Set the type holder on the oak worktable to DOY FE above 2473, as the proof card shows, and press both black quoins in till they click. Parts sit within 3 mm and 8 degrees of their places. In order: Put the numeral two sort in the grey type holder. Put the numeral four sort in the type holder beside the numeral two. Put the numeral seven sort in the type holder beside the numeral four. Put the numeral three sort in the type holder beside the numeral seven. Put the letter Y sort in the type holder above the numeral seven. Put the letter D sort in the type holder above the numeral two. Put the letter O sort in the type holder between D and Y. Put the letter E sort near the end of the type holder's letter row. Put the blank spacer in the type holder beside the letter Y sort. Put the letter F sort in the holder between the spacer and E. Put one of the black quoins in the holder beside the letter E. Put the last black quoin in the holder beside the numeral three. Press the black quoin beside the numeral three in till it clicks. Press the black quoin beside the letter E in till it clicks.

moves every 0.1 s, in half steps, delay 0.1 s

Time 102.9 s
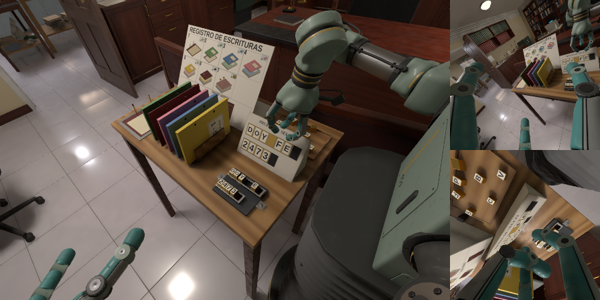C547 R536600363483598507440495420033t500529602i519511647m480512647e581566419 L448560274507507599600503493142t500582647i571459647m429459647e483612203

R608500609500478490500
R604524605498478484500
R596556598495478479500
R584582586494478477500
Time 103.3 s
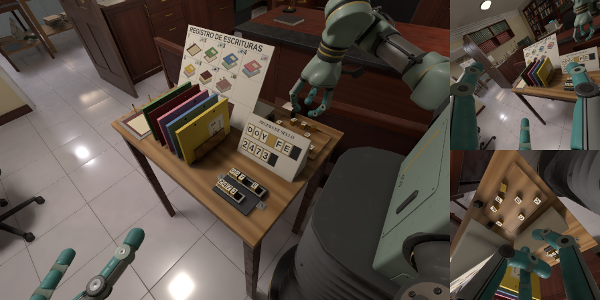C547 R554601382488599504450498413033t500529602i519511647m480512647e610569427 L448560274507507599600503493142t500582647i571459647m429459647e483612203

R570602570495480481500
R553608554496480485500
R536592535499486492500
R523566519499490496500
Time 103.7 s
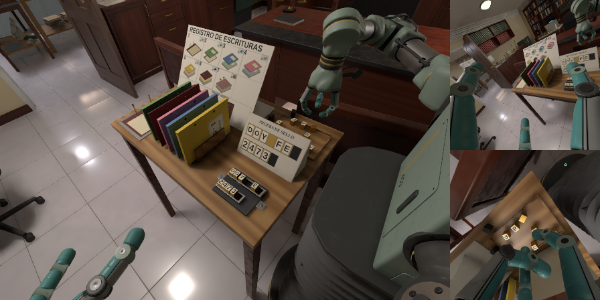C547 R566618394499600500462499408033t500529602i519511647m480512647e627577427 L448560274507507599600503493142t500582647i571459647m429459647e483612203

R511534506
hold
hold
R502498500
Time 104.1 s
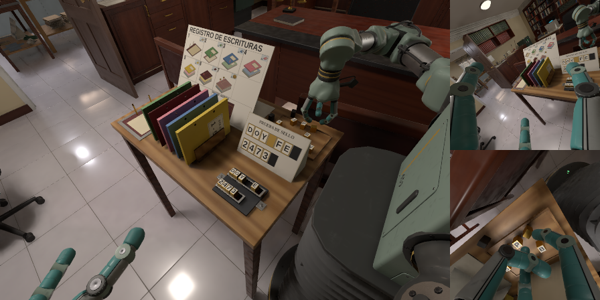C547 R568625396500600500464500407033t500529602i519511647m480512647e630579426 L448560274507507599600503493142t500582647i571459647m429459647e483612203

hold
R502500500
R502514500
R502530500500502500500
R502536500
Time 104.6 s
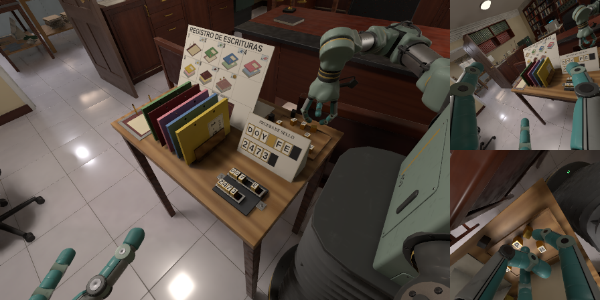C547 R568626396500600500464500407033t500529602i519511647m480512647e630581426 L448560274507507599600503493142t500582647i571459647m429459647e483612203

R502532500500502500500
R502522500
R502514500
hold
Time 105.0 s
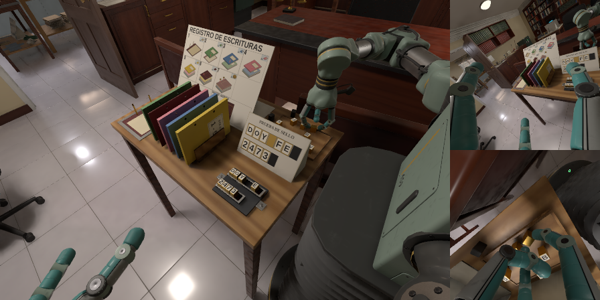C547 R568632396500600500463500407033t500529602i519511647m481512647e630583426 L448560274507507599600503493142t500582647i571459647m429459647e483612203

hold
Rm498499500
Rm497499500
Rm497498500
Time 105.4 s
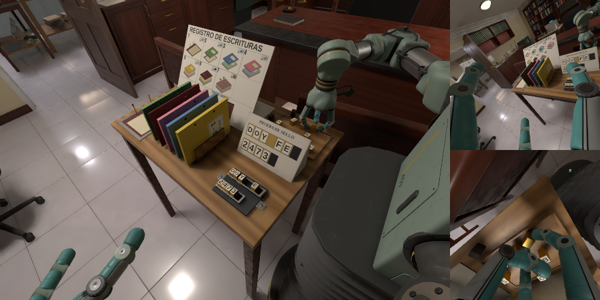C547 R568632396500600500463500407033t500529602i519511647m481512646e631583426 L448560274507507599600503493142t500582647i571459647m429459647e483612203

Rm497499500
Rm498500501
Rm500501501
Rm501501500
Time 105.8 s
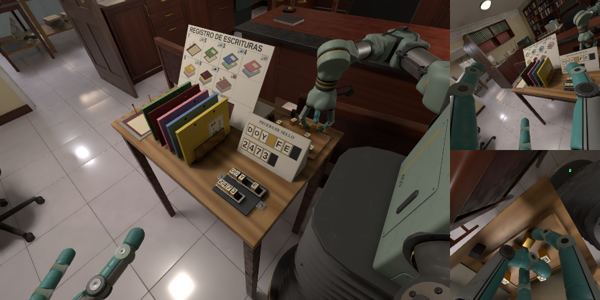C547 R568632396500600500463500407034t500529602i519511647m478511647e631583426 L448560274507507599600503493142t500582647i571459647m429459647e483612203

Rm504500500
hold
hold
hold
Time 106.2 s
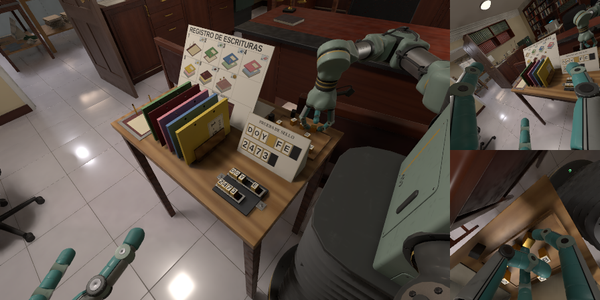C547 R568632396500600500463500407033t500529602i519511647m481511647e631583426 L448560274507507599600503493142t500582647i571459647m429459647e483612203

hold
hold
hold
hold
hold
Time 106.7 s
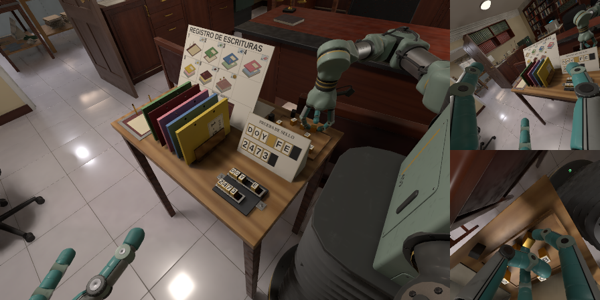C547 R568632396500600500463500407032t500529602i519511647m482511647e631583426 L448560274507507599600503493142t500582647i571459647m429459647e483612203

hold
hold
hold
Ri497499500m503498500
Ri497498500
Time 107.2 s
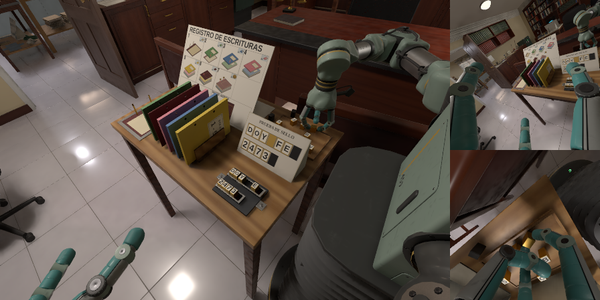C547 R568632396500600500463500407032t500529602i519511647m482511647e631583426 L448560274507507599600503493142t500582647i571459647m429459647e483612203

Ri497498500m503498500
Ri496498500m503497500
hold
Ri496499500m504497499
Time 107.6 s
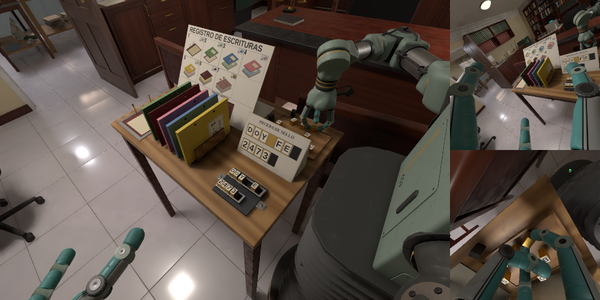C547 R568632396500600500463500407029t500529602i517509648m483509648e630583426 L448560274507507599600503493142t500582647i571459647m429459647e483612203

Ri495499500m506498498
Ri494499499m508498497
Ri493498497m509500497
Ri492498497m510501497
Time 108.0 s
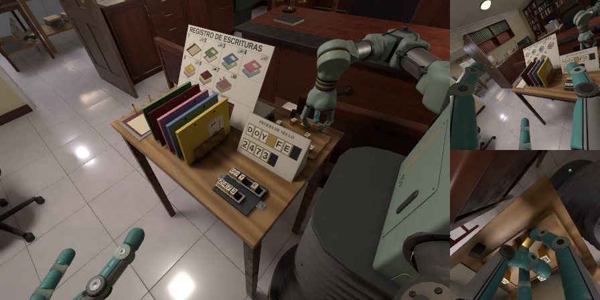C547 R568632396500600500463500407027t500529602i516509649m484507648e630583426 L448560274507507599600503493142t500582647i571459647m429459647e483612203

hold
hold
hold
hold
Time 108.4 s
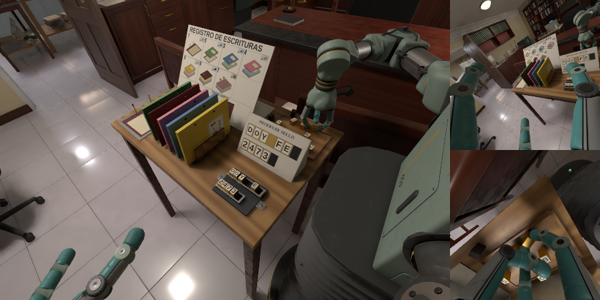C547 R568632396500600500463500407027t500529602i516509648m485509648e630583426 L448560274507507599600503493142t500582647i571459647m429459647e483612203

R502500500
R502500498
hold
hold
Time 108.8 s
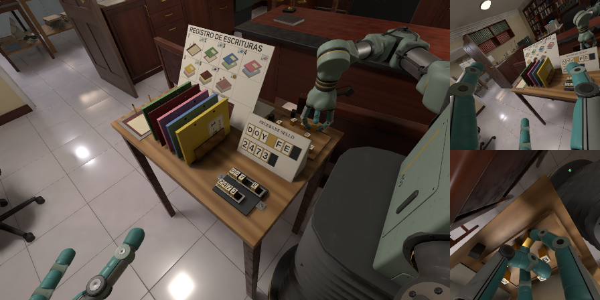C547 R568632396500600500463500407027t500529602i516509648m485509648e630583426 L448560274507507599600503493142t500582647i571459647m429459647e483612203

hold
R502480500
R502458498
R493430493501490504500
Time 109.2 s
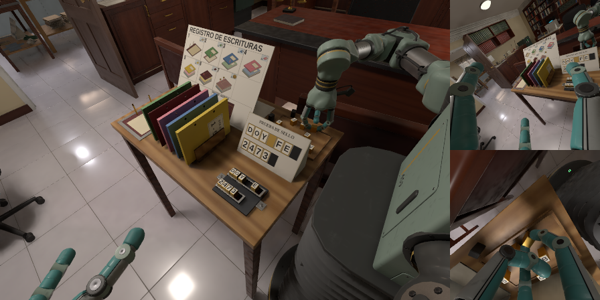C547 R568630395500600500463500407027t500529602i517509648m485509648e630582426 L448560274507507599600503493142t500582647i571459647m429459647e483612203

R483412484503478508500
R469396470507466517500
R455386458512460524500
R441388445517458532500
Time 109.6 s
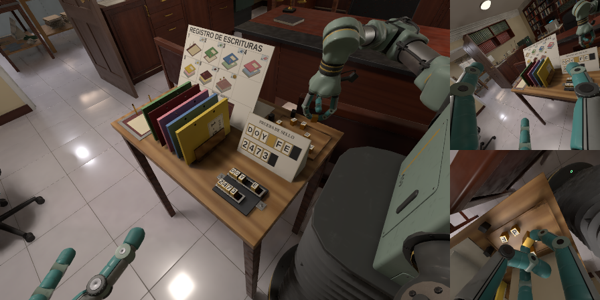C547 R563613391491600503479501402027t500529602i517509648m485509648e624574427 L448560274507507599600503493142t500582647i571459647m429459647e483612203

R431396434522458535500
R417416424526458534500
R408434415527458530500
R399458411523458521500
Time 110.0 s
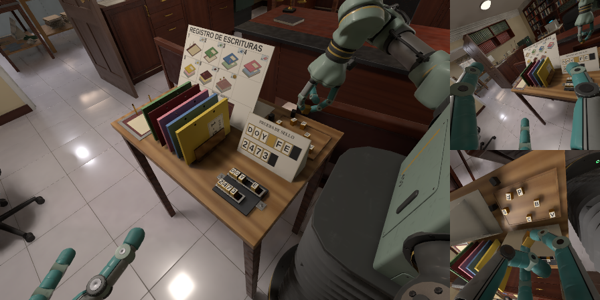C547 R548598379470595512503514401027t500529602i517509648m485509648e605564426 L448560274507507599600503493142t500582647i571459647m429459647e483612203

R394476407520458509500
R392498408514458496500
R393518410508458485500
R398538415500456476500
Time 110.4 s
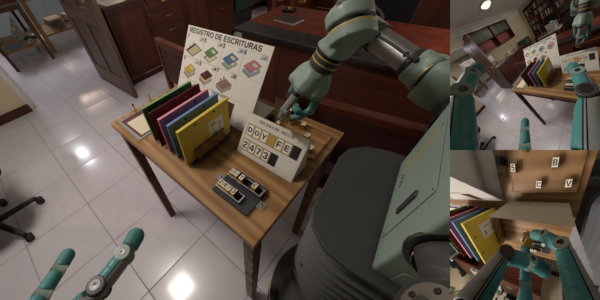C547 R529596363467593513528523407027t500529602i517509649m485509648e578558417 L448560274507507599600503493142t500582647i571459647m429459647e483612203

R402556420493456469500
R409574425489456467500
R416588432485456470500
R430600442486456478500
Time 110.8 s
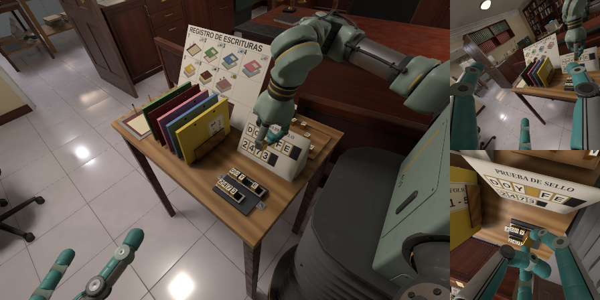C547 R512608349484599502555511417027t500529602i517509649m485509648e560564406 L448560274507507599600503493142t500582647i571459647m429459647e483612203

R444602454490460485500
R465584469493468493500
R479558483496478499500
R493530493
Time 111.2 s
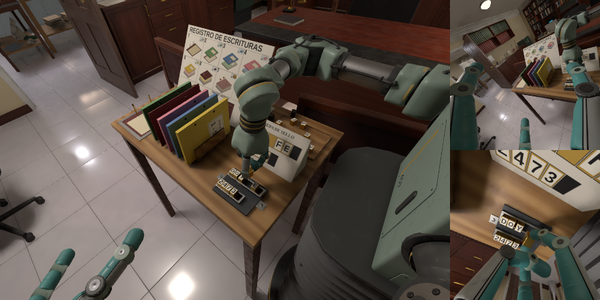C547 R504624343491599494571502430027t500529602i517509649m485509648e553574400 L448560274507507599600503493142t500582647i571459647m429459647e483612203

hold
hold
hold
R502504502500502500500
R501510504498504500500
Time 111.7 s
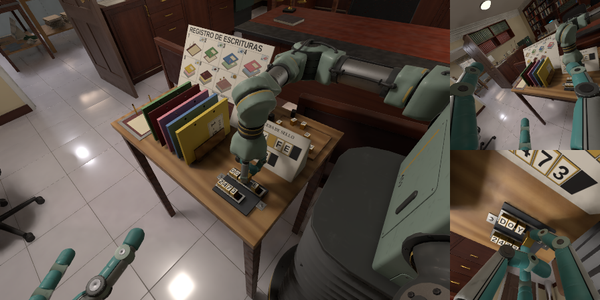C547 R504626342491599494572502431027t500529602i517509649m485509648e553576400 L448560274507507599600503493142t500582647i571459647m429459647e483612203

R503516504496504503500
R505516503495504505500
R504512501
R504508501
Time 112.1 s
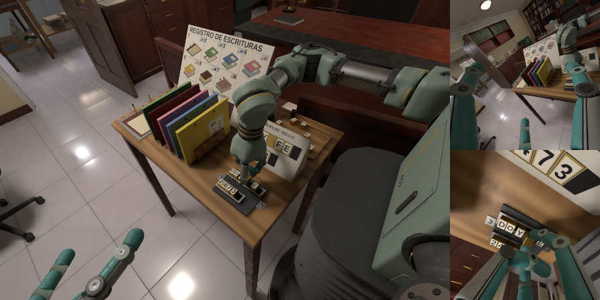C547 R504629343490599492571502429027t500529602i517509649m485509648e554579402 L448560274507507599600503493142t500582647i571459647m429459647e483612203

R504504501
R505504503
R500504502505500495500
R494506503511500490500
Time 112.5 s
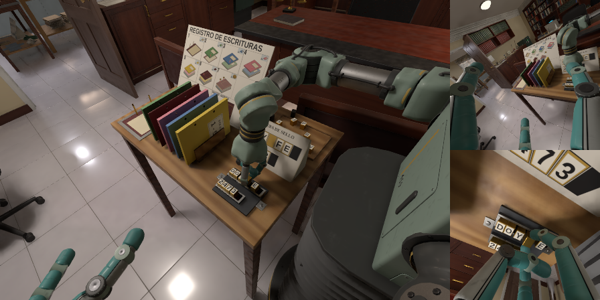C547 R504630343489599492571502429027t500529602i517509649m485509648e554580402 L448560274507507599600503493142t500582647i571459647m429459647e483612203

R490508500516500485500
R490510500518500483500
R494506499514500488500
hold
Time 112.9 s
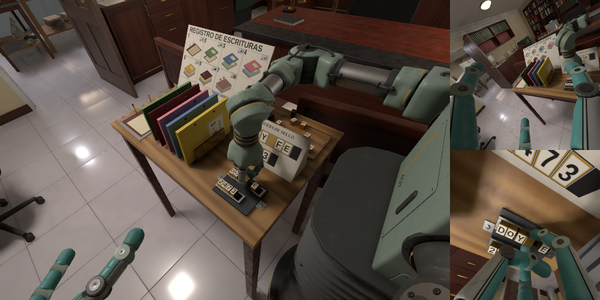C547 R502632343498600501571502429027t500529602i517509649m485509648e549576396 L448560274507507599600503493142t500582647i571459647m429459647e483612203

hold
Ri494499498
hold
Ri504502500m497502500
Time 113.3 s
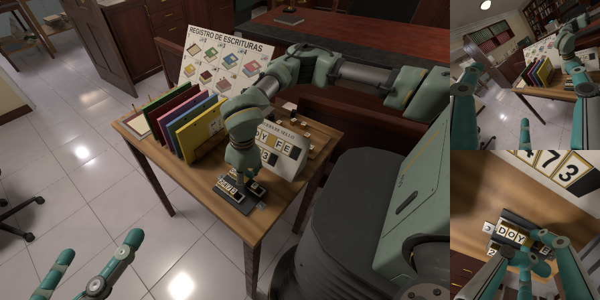C547 R502632343499600503571502429027t500529602i517509649m485509648e548575395 L448560274507507599600503493142t500582647i571459647m429459647e483612203

Ri503502500
hold
Ri503503500m497502500
Ri502502499m497501499
Rm497501499
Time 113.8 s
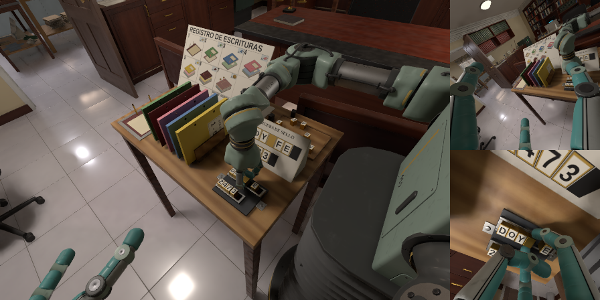C547 R502632343499600503571502429033t500529602i520511648m482512648e548575395 L448560274507507599600503493142t500582647i571459647m429459647e483612203

hold
Ri500500499
hold
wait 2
R502484500
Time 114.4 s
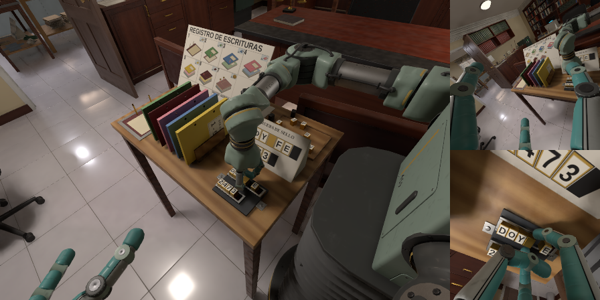C547 R502632343499600503571502429035t500529602i521512647m479512647e548575395 L448560274507507599600503493142t500582647i571459647m429459647e483612203

R504466501
R510436511501502504500
R522412521503504508500
R537388541507508519500
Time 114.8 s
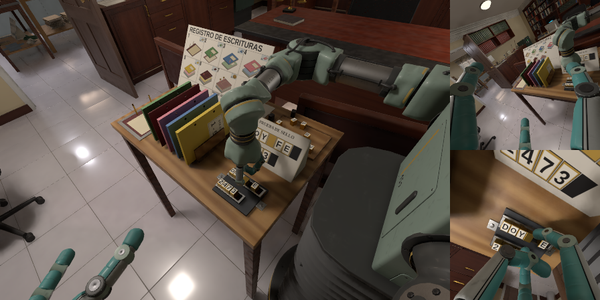C547 R503624345497600503570504429035t500529602i521512647m479512647e550569397 L448560274507507599600503493142t500582647i571459647m429459647e483612203

R551376555509510531500
R566378575512510541500
R577392589513510545500e613448577
R587416604512510541500
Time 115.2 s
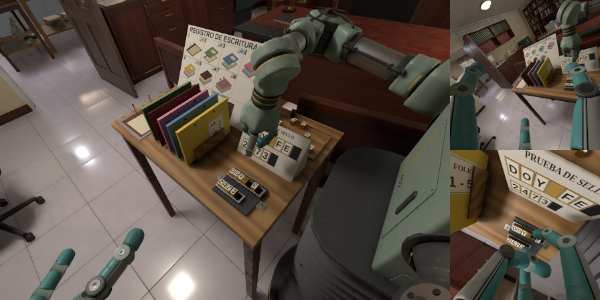C547 R512603356476597511563523426035t500529602i521512647m479512647e565556408 L448560274507507599600503493142t500582647i571459647m429459647e483612203

R595440613509510533500
R598466620505512517500
R598492624498512502500
R596520623489512483500
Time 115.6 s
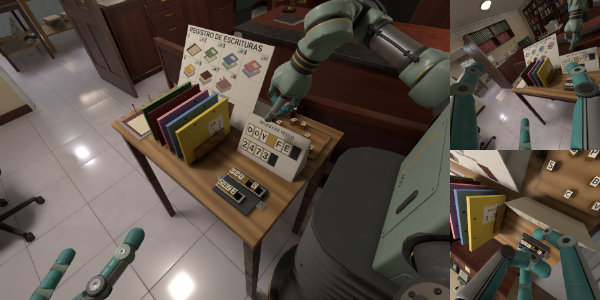C547 R528596377464592516553534423035t500529602i521512647m479512647e592556422 L448560274507507599600503493142t500582647i571459647m429459647e483612203

R592544619483510468500
R582570613479510459500
R575588604479510455500
R564604587482510460500
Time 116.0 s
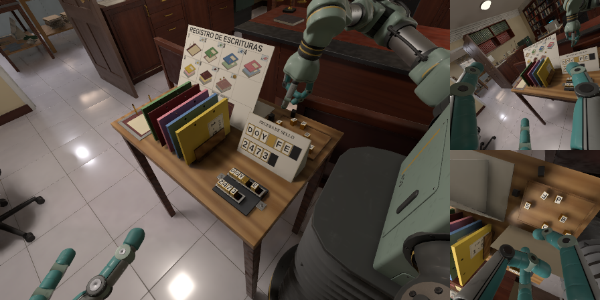C547 R543606397485599506554514417035t500529602i521512647m479512647e612563426 L448560274507507599600503493142t500582647i571459647m429459647e483612203

R553608569487510468500
R537592545493508481500
R524566527496506490500
R512534512
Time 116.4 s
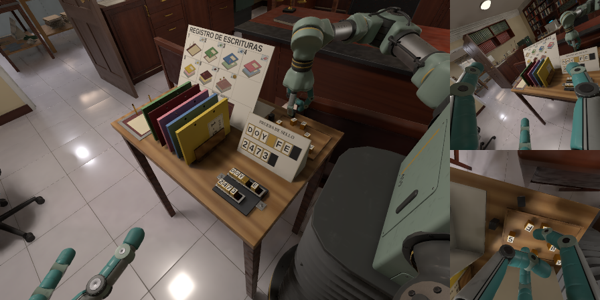C547 R551623406500600500551500414035t500529602i521512647m479512647e618571427 L448560275507507599600503493142t500582647i571459647m429459647e483612203

hold
hold
hold
hold
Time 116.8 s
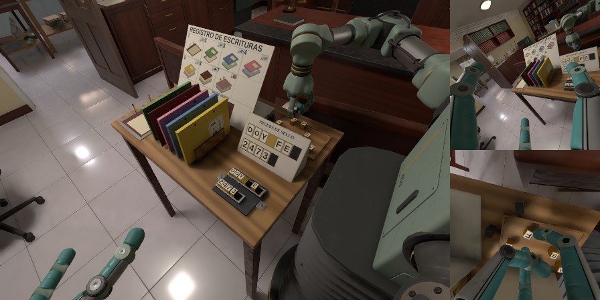C547 R551625407500600500550500413035t500529602i521512647m479512647e619572427 L448560274507507599600503493142t500582647i571459647m429459647e483612203

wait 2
R502514500500502500500
R502530500
R502538500
R502532500500502500500
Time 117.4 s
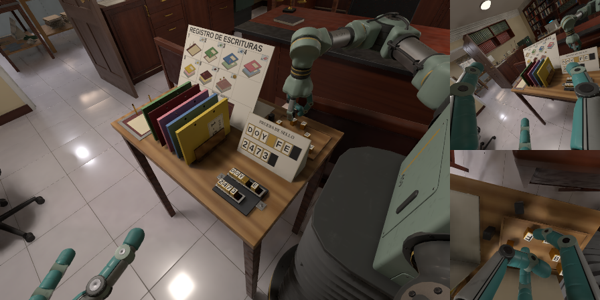C547 R551629407500600500549500413035t500529602i521512647m479512647e618574427 L448560274507507599600503493142t500582647i571459647m429459647e483612203

R502522500
R502514500
hold
hold
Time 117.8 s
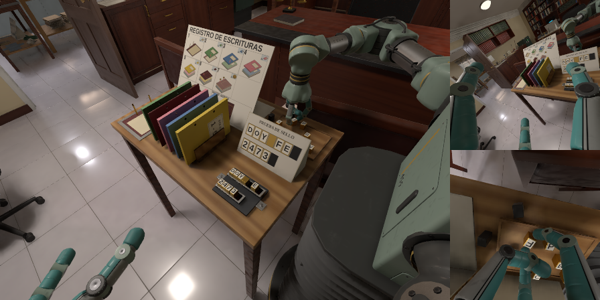C547 R551632407500600500549500413035t500529602i521512647m479512647e618576427 L448560274507507599600503493142t500582647i571459647m429459647e483612203

hold
hold
Ri497498501m503498501
hold
hold
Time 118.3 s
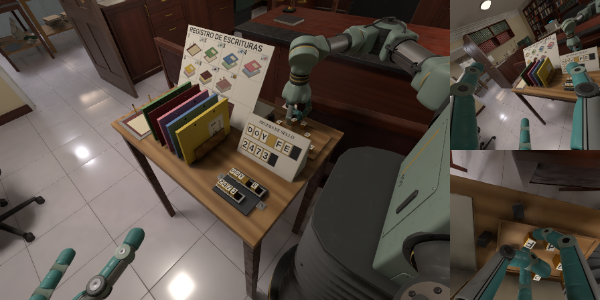C547 R551633407500600500549500413034t500529602i520511647m480512648e618576427 L448560274507507599600503493142t500582647i571459647m429459647e483612203

Ri495498499m505497499
Ri495497499m505497499
hold
Ri495498499m506497498
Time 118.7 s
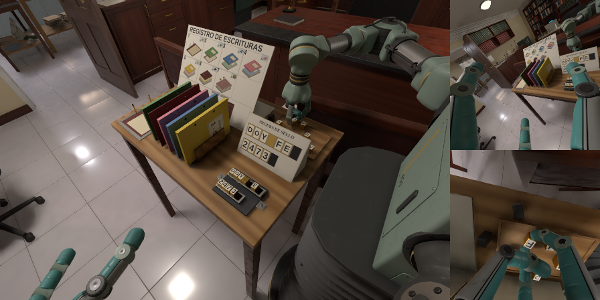C547 R551633407500600500549500413028t500529602i517509648m483509648e618576427 L448560274507507599600503493142t500582647i571459647m429459647e483612203

Ri494498498m507497497
Ri493498498m508498497
Ri491499497m508499497
Rm509500497
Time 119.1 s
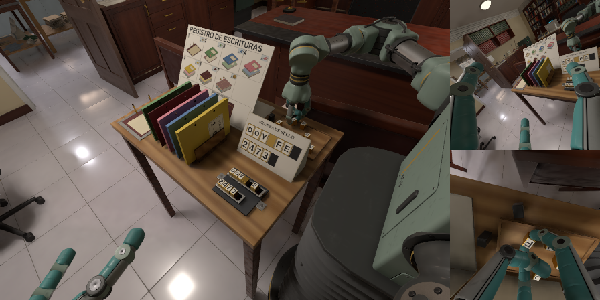C547 R551632407500600500549500413027t500529602i516508648m484508647e618576427 L448560274507507599600503493142t500582647i571459647m429459647e483612203

Ri491500497m510501497
hold
R502494500
R502478500
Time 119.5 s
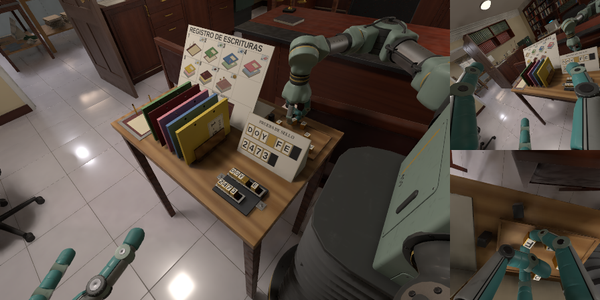C547 R551632407500600500549500413027t500529602i516509648m484509648e618576427 L448560274507507599600503493142t500582647i571459647m429459647e483612203

R502458498500494500500
R496432488501468504500
R490412477503436508500
R482394460510406515500
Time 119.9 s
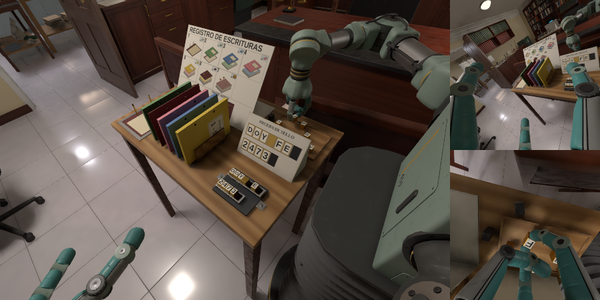C547 R550625406499600500557501418027t500529602i516509648m485509648e618570427 L448560275507507599600503493142t500582647i571459647m429459647e483612203

R473386446518386522500
R463388431527378528500
R457398418535376531500
R449416405543378526500
